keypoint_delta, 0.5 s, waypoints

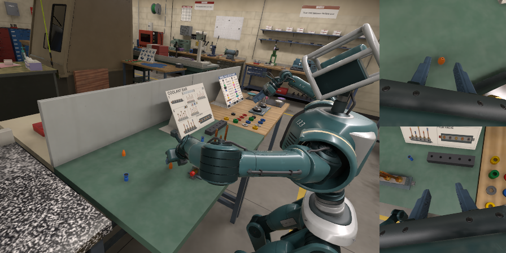R 439 322 1191, -60 79 14, 22 -1 98, 50. L -21 527 767, -29 76 58, 90 1 44, 46. Base. Camera 586, 4 42 91, 99 -10 0

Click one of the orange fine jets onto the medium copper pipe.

R500500500 L491541518499501499499501499 B500500500
